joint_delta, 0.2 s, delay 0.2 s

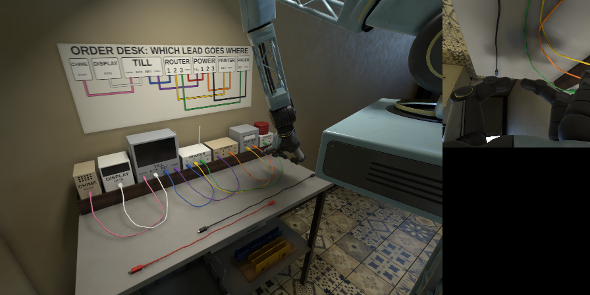R joints -2 59 -23 130 29 -18 -37, 486 -289 922, 6 -48 -87, 100 0 7, 16, tips 0 -21 158, 30 125 157, 0 18 160, -30 124 157. Torso joints 734. Base. Camera 67 530 1366, 68 -62 -40, -68 -73 -2

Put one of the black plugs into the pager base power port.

R624524506475450484509501t500500500i500500500m500500500r500500500 B500500500
